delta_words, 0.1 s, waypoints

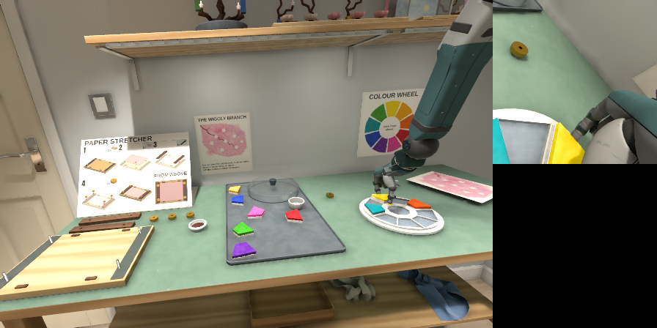R 453 372 698, 9 100 1, -8 0 100, 26, tips 14 18 124, 15 73 125, 6 45 67. Base. Camera 406, -2 31 95, 100 6 0

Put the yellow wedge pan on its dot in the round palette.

R down 1 tipaway 0 close 2t500501500i500500501m500500500 B500500501
